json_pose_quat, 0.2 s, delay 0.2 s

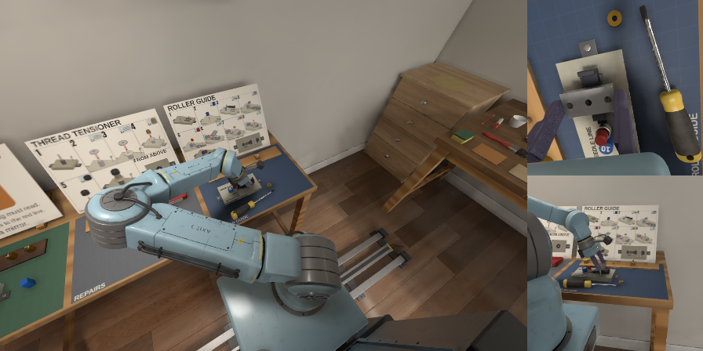R 458 -26 56, 0 -40 -92, -100 0 0, 60. Camera 7 148 713, 55 -30 -78, -48 -88 0
{"arm": {"position": [0.458, -0.026, 0.056], "rotation": [0.144, 0.692, -0.692, 0.147], "gripper": 0.060}}

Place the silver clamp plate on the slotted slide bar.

{"arm": {"position": [0.458, -0.026, 0.047], "rotation": [0.144, 0.692, -0.692, 0.148], "gripper": 0.050}}
